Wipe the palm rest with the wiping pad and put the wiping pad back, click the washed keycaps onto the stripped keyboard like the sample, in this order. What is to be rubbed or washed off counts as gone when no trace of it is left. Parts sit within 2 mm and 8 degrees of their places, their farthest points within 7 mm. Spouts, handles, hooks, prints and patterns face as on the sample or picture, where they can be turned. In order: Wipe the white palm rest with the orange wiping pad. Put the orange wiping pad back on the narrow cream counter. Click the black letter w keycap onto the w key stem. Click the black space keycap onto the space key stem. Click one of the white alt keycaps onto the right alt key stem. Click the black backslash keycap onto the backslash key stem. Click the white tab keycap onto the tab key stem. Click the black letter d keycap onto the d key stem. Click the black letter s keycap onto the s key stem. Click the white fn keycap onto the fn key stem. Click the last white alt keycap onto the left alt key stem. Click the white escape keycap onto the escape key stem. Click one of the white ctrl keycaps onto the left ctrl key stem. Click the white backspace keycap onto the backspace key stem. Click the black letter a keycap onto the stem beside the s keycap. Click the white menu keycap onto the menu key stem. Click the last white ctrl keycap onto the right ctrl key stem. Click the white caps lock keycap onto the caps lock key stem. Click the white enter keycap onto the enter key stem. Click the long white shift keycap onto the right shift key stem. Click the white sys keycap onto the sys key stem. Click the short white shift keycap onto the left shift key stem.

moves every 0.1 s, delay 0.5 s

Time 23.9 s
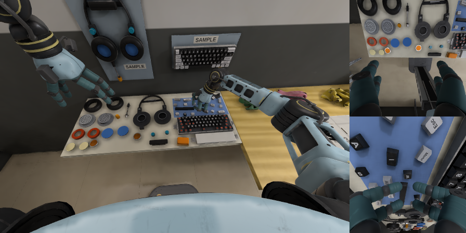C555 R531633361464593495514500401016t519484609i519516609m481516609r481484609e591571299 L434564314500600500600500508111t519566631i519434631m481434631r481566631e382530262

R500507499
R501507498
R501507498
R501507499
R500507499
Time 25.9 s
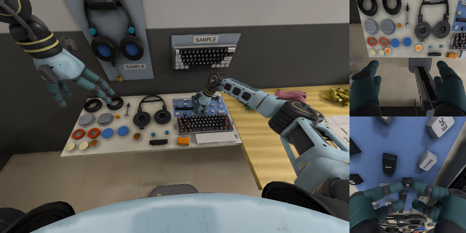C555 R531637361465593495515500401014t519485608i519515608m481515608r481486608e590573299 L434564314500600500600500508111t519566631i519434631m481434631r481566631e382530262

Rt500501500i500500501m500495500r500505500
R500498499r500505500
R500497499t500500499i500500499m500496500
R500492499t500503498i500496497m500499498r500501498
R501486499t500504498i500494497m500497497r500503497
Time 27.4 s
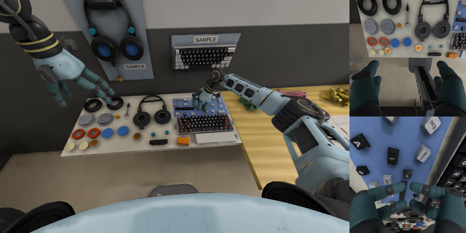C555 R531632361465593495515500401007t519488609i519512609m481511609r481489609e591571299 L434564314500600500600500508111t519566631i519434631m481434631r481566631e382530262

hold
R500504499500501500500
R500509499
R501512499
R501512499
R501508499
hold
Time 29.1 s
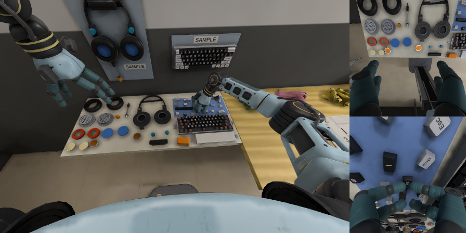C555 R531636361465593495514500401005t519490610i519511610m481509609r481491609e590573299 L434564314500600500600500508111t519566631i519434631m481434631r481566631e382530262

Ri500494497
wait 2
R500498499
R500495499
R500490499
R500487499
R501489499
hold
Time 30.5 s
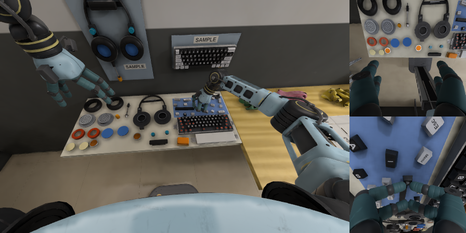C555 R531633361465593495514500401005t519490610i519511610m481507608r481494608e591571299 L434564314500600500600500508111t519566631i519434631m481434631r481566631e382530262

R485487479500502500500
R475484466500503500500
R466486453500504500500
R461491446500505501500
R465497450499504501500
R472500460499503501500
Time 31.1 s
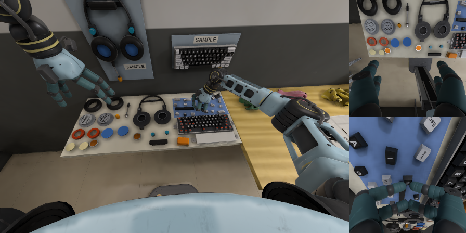C555 R530631359465593495514500401005t519490610i519511610m481507608r481494608e592571298 L434564314500600500600500508111t519566631i519434631m481434631r481566631e382530262

R482501475
R491502487
R496504494
R499507497
R500508498
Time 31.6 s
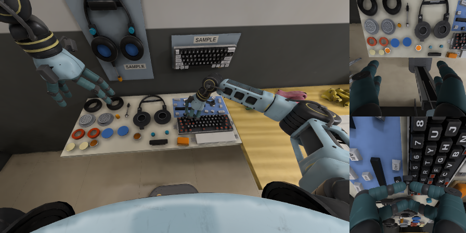C555 R516627342465593498508501400005t519490610i519511610m481507608r481494608e596571296 L434564314500600500600500508111t519566631i519434631m481434631r481566631e382530262

R501508499t500503499i500495497r500501499
Rt500501500i500498499m500499500
Rt500499500i500501500m500501500r500499500
Rt500496500i500504500m500504500r500497500
Rr500497500
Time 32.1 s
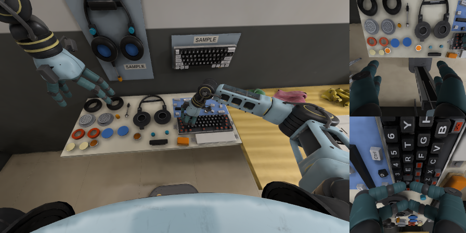C555 R513629337464593497507500400005t519490610i519511610m481507608r481494608e596573296 L434564314500600500600500508111t519566631i519434631m481434631r481566631e382530262

R500500499t500498499i500502499m500504500r500495500
R500499499
R500496499
R500493499m500501501
R500493499i500499500r500499501
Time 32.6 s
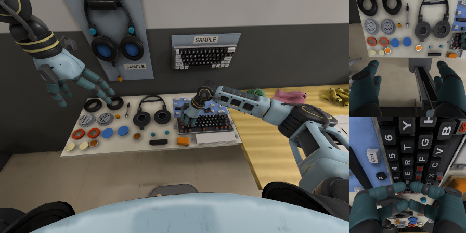C555 R513631337464593497507500400008t519488610i519512610m481509608r481492608e596573295 L434564314500600500600500508111t519566631i519434631m481434631r481566631e382530262

hold
hold
hold
Rt500505500i500495500m500495500r500505500
hold
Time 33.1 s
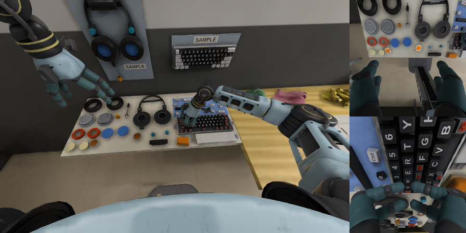C555 R513630337464593497507500400010t519487609i519513609m481512608r481488608e596573296 L434564314500600500600500508111t519566631i519434631m481434631r481566631e382530262

Rt500505500i500495500m500495500r500505500
Rt500505500i500495500m500495500r500505500
R500501499t500501499i500498499m500499499r500502499
R500503499t500503498i500496497m500496497r500504497
R500507499t500502499i500497498m500497498r500503498
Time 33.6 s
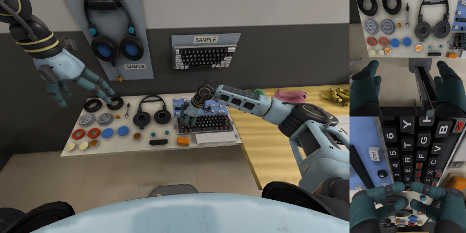C555 R513629337464593497507500400003t519490609i519510609m481509609r481490609e596572296 L434564314500600500600500508111t519566631i519434631m481434631r481566631e382530262

R501509499
R501511499
R501513499t500502499i500496498m500497498r500504498
R501515499t500502499m500496497r500504497
hold
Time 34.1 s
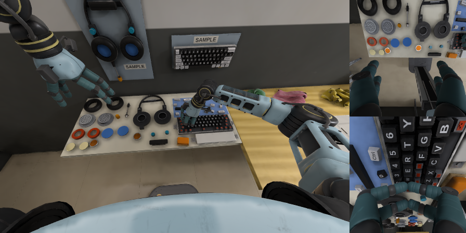C555 R513630337464593497507500400000t519494609i519506609m481506608r481494609e596573296 L434564314500600500600500508111t519566631i519434631m481434631r481566631e382530262

hold
hold
hold
hold
R502508498
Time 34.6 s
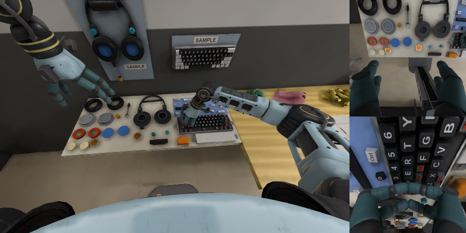C555 R513632339465594498507501400000t519494606i519506606m481506608r481494609e595574297 L434564315500600500600500508111t519566631i519434631m481434631r481566631e383530264

R502504499
R502497499
R502490501m500496498
R500487510500501502500t500500501i500498500m500498498r500502498
R498487521500502501500t500497501i500503501m500503500r500497500
R495491536500503501500t500494500i500506500m500506500r500494500
R493495549500503500500t500494501i500506501m500506501r500494501
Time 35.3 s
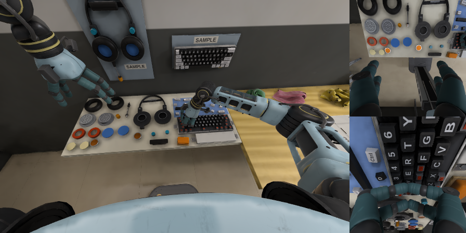C555 R513632338466594498507500400000t519495606i519506606m481506608r481494609e595573297 L434564315500600500600500508111t519566631i519434631m481434631r481566631e383530263

R493500553500503500500t500495500i500506500m500506500r500494500
R494503550501503500500
R496507536m500502500r500498500
R498510522
R499509511
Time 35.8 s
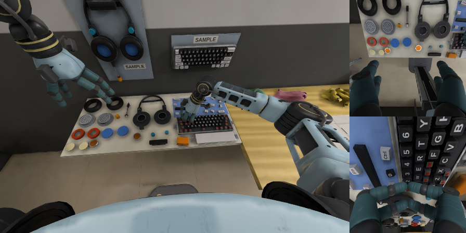C555 R512628346464593498505499400003t519490609i519509609m481510609r481491609e589572300 L434563314500600500600500508111t519566631i519434631m481434631r481566631e382530262

R500507504501501500500
hold
hold
hold
R501500499
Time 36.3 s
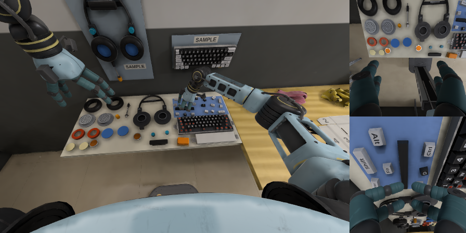C555 R510630362464593498502499400012t519486609i519514609m481514609r481486609e579572304 L434564314500600500600500508111t519566631i519434631m481434631r481566631e382530262

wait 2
R501505499
R502510499
R502513498
R501512498
R501508499
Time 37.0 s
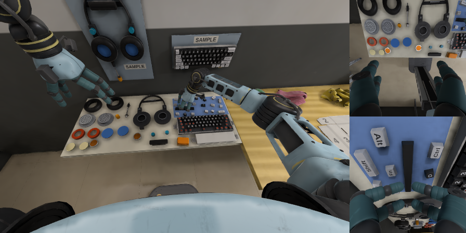C555 R509632363464593499502500400012t519486609i519514609m481514609r481486609e578573304 L434564314500600500600500508111t519566631i519434631m481434631r481566631e382530262

R500504499
hold
Rt500505500i500495500m500495500r500505500
hold
Rt500505500i500495500m500495500r500505500
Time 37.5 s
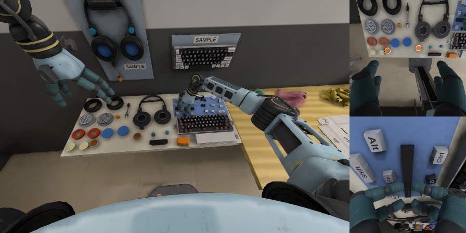C555 R510636363464593499502500400012t519486609i519514609m481514609r481486609e577574304 L434564314500600500600500508111t519566631i519434631m481434631r481566631e382530262

Rt500499500i500500501m500495500r500505500
Rt500499500m500495500r500505500
Rt500501499i500499499m500499500r500501500
Rt500503499i500496498m500499498r500501498
hold
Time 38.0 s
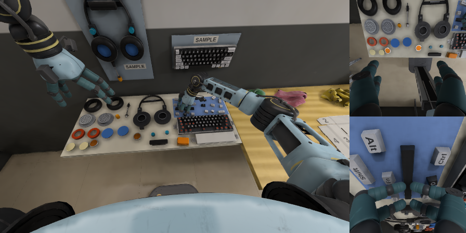C555 R510637363464593499502500400005t519490609i519511609m481510609r481490609e577574304 L434564314500600500600500508111t519566631i519434631m481434631r481566631e382530262

hold
R501500499
hold
Rm500499500
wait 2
R501498499t500503498i500496497m500499499r500502499
R501495499i500495497m500498499
R501490499
R500487499
R500489499
hold
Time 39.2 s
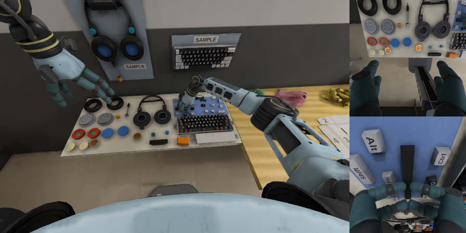C555 R510637363464593499502500400005t519490609i519511610m481507608r481493608e577574304 L434564314500600500600500508111t519566631i519434631m481434631r481566631e382530262

R501497499
hold
hold
R503496495
R506492490
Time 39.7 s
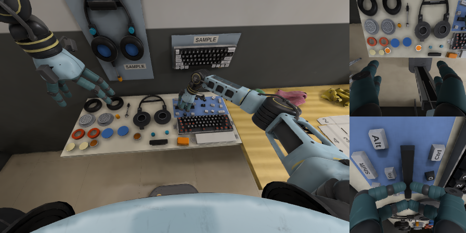C555 R510633363464593499502500400005t519490609i519511610m481507608r481493608e578573304 L434564314500600500600500508111t519566631i519434631m481434631r481566631e382530262

R514487476500499500500
R523484462500498500500
R532486446500497500500
R538491436500496500500
R541496431499496500500
R540499432499496500500
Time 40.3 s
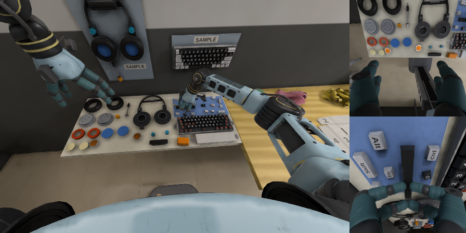C555 R511631361464593500502500400005t519490609i519511610m481507608r481493608e580573303 L434564314500600500600500508111t519566631i519434631m481434631r481566631e382530262

R534500442
R526501455498497500500
R516502471498498500500
R508503485
R503505493
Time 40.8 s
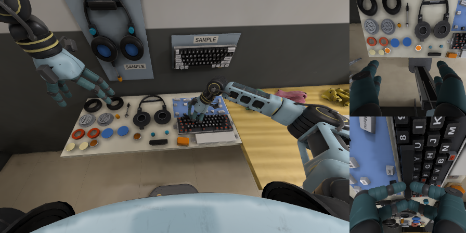C555 R526627337464593499506501400005t519490609i519511610m481507608r481493608e605570289 L434563314500600500600500508111t519566631i519434631m481434631r481566631e382530262

R501506497
R500507498
R500507499i500496498
R500506499t500501499i500499499m500500499r500501499
Rt500499500i500501500m500501500r500499500
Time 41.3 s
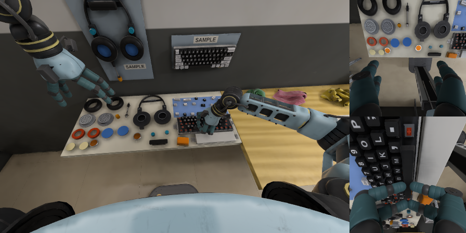C555 R532628325464593497508500400005t519490609i519511610m481507608r481493608e613568281 L434564315500600500600500508111t519566631i519434631m481434631r481566631e382530262

Rt500497500i500503500m500503500r500497500
hold
Ri500501500m500503500r500497500
R500499499
R500496499r500498500e500495502
